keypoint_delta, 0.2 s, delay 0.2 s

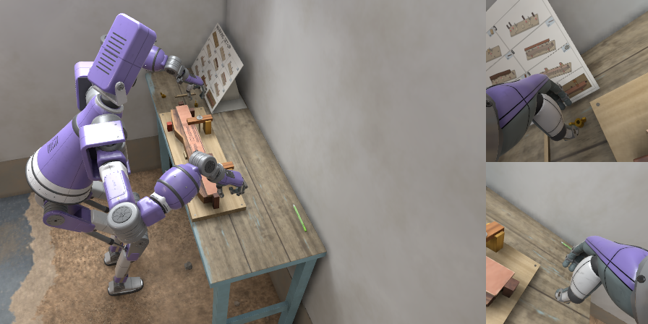R 36 1134 947, 0 100 0, 95 -1 32, 44, tips 15 17 124, 24 76 125, 6 76 125, -10 40 66. L -144 1267 1675, 0 100 0, -91 0 -42, 41, tips 15 -19 124, 23 -75 126, 6 -75 125, -10 -41 66. Base. Camera 2107, 5 72 70, 100 -7 0

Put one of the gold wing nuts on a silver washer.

R500500500496500499504500502t500500500i500500500m500500500r500500499 L500537501503501502495501496t500499500i500501500m500501500r500501501
